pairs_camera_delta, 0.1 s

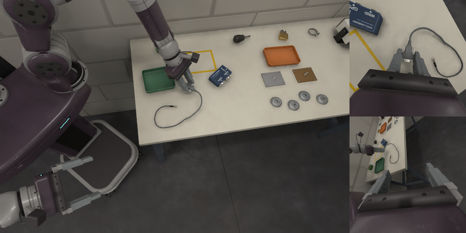R -234 171 524, 76 -18 62, 19 98 6, 94. L 53 -130 760, 42 57 70, -56 77 -30, 32. Camera 709, 2 -36 -93

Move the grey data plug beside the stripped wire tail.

R: position x=+0 y=+0 z=+0 | L: position x=-5 y=+11 z=-7 rotation rx=-0.6 ry=+3.1 rz=+9.0 grip=-10
